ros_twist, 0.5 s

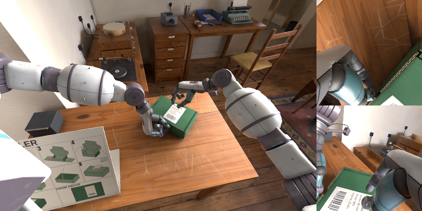R 675 191 887, -32 28 -91, 17 96 23, 3, tips 22 41 153, 24 75 155, 9 55 93. L 540 184 836, 52 -67 -53, 74 3 68, 0, tips 21 -49 151, 26 -65 153, 9 -55 79. Base. Head 29 48. Camera 187 38 1437, 58 32 -75, 48 -88 0

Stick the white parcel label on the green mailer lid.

right_twist: {linear: {x: 0.016, y: -0.014, z: -0.007}, angular: {x: 0.00, y: 0.00, z: 0.00}}
right_gripper: {position: 0.004}
right_thumb: {thumb_x: -0.003, thumb_y: 0.001, thumb_z: -0.001}
right_index: {index_x: 0.000, index_y: 0.000, index_z: 0.000}
right_middle: {middle_x: 0.000, middle_y: 0.000, middle_z: 0.000}
left_twist: {linear: {x: 0.000, y: 0.000, z: 0.000}, angular: {x: 0.00, y: 0.00, z: 0.00}}
left_gripper: {position: 0.000}
left_thumb: {thumb_x: 0.004, thumb_y: -0.036, thumb_z: -0.013}
left_index: {index_x: 0.006, index_y: 0.034, index_z: -0.016}
left_middle: {middle_x: 0.000, middle_y: 0.001, middle_z: 0.008}
cmd_vel: {linear: {x: 0.000, y: 0.000}, angular: {z: 0.000}}
head: {pan: 0.00, tilt: 0.00}
